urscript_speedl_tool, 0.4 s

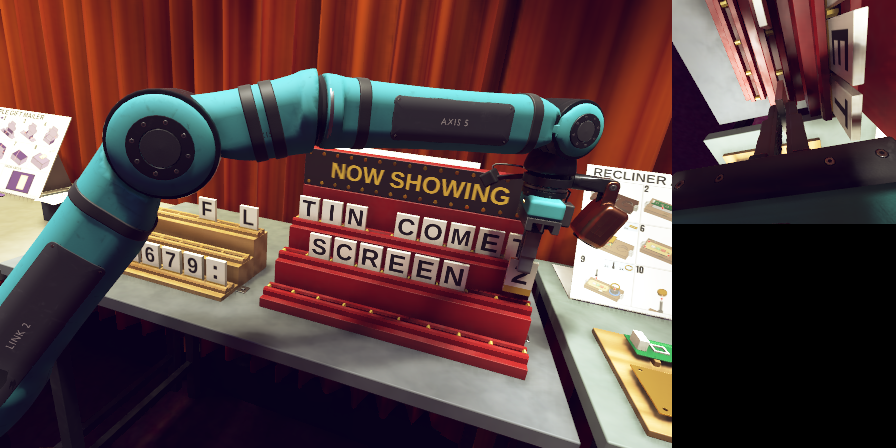R 340 239 583, 0 100 0, 33 0 95, 7. Camera 400, 3 32 95, 100 -9 0

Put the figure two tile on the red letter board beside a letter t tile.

speedl(in_tool([0.002, -0.001, 0.009, 0.00, 0.00, 0.00]), a=5)
rq_move(255)
